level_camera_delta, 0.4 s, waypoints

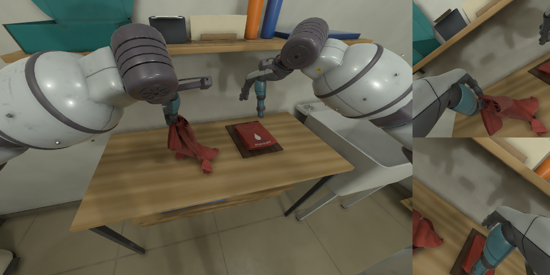R 186 285 506, 0 100 0, -27 0 96, 119, tips 21 -14 152, 30 130 154, 6 130 155. L -111 271 379, -3 99 13, 27 13 -96, 0, tips 23 -64 149, 30 -84 154, 6 -56 151. Base. Camera 592, 0 68 73, 100 0 0

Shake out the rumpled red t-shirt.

R500499500500500500500 L496439500512500503500t501484492i500513497m500503498
